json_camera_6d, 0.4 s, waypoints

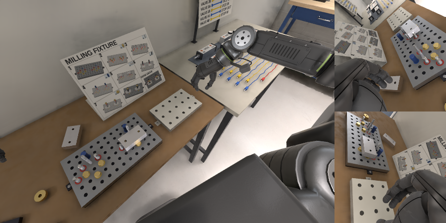R 136 -94 559, 0 61 79, -100 2 -2, 25, tips 12 21 104, 20 58 105, 6 58 105, -8 34 56, -18 33 50. L -473 150 368, 0 61 79, -62 62 -48, 63, tips 12 -2 105, 18 -77 105, 3 -78 105, -11 -78 102, -23 -78 91. Base. Camera 581, 0 -61 -79
{"right": {"position": [0.136, -0.094, 0.559], "rotation": [0.033, 0.789, -0.614, -0.999, 0.023, -0.024], "gripper": 0.025, "thumb": [0.012, 0.021, 0.104], "index": [0.020, 0.058, 0.105], "middle": [0.006, 0.058, 0.105], "ring": [-0.008, 0.034, 0.056], "little": [-0.018, 0.033, 0.050]}, "left": {"position": [-0.473, 0.150, 0.368], "rotation": [0.783, 0.494, -0.378, -0.622, 0.619, -0.480], "gripper": 0.063, "thumb": [0.012, -0.002, 0.105], "index": [0.018, -0.077, 0.105], "middle": [0.003, -0.078, 0.105], "ring": [-0.011, -0.078, 0.102], "little": [-0.023, -0.078, 0.091]}, "base": [0.000, 0.000, 0.000]}

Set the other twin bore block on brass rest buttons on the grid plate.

{"right": {"position": [0.137, -0.094, 0.558], "rotation": [0.033, 0.790, -0.613, -0.999, 0.022, -0.025], "gripper": 0.024, "thumb": [0.012, 0.020, 0.104], "index": [0.020, 0.058, 0.105], "middle": [0.006, 0.058, 0.105], "ring": [-0.008, 0.033, 0.055], "little": [-0.018, 0.033, 0.050]}, "left": {"position": [-0.471, 0.150, 0.367], "rotation": [0.784, 0.494, -0.376, -0.621, 0.619, -0.480], "gripper": 0.063, "thumb": [0.012, -0.002, 0.104], "index": [0.018, -0.078, 0.105], "middle": [0.003, -0.078, 0.105], "ring": [-0.011, -0.078, 0.102], "little": [-0.024, -0.079, 0.091]}, "base": [-0.020, -0.032, 0.197]}
